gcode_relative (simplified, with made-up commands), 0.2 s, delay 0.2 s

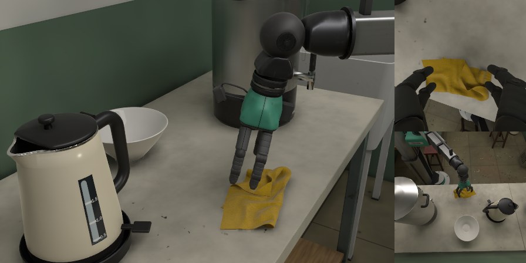R 494 -655 75, 8 -19 -98, -92 -39 0, 103, tips 18 -59 147, 18 60 147, -18 59 147, -18 -59 147. Camera 1111 -345 479, -74 -51 -44, -55 83 -3

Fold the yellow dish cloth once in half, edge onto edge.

G91 G1 X9.6 Y1.6 Z0.5 A-0.3 B-0.4 C-6.2 S79.4
M100 (thumb) 0.0 5.3 0.1
M100 (index) 0.0 -6.2 0.0
M100 (middle) 0.0 -7.3 0.0
M100 (ring) 0.0 6.8 0.0
